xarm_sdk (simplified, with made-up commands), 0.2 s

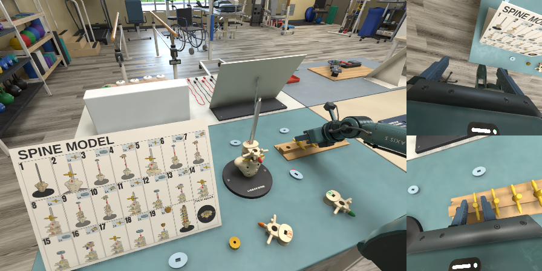R 539 -570 66, 70 0 -71, 1 -100 0, 30. L 361 299 380, 0 0 -100, 0 -100 0, 110. Base. Head -18 38. Camera 111 -27 525, 75 -24 -62, -31 -95 0
right.set_servo_cartesian([539.0, -569.8, 65.6, 179.7, -44.7, 0.6])
right.set_gripper_position(232)
left.set_servo_cartesian([361.1, 298.5, 380.0, -180.0, 0.0, 0.0])
left.set_gripper_position(850)
base.move(0.0, 0.0, 0.0)
head.move(-18.1, 38.0)

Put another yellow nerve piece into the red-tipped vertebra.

right.set_servo_cartesian([540.9, -570.4, 52.0, 179.6, -44.9, 0.4])
right.set_gripper_position(163)
base.move(-0.2, 0.0, 0.0)
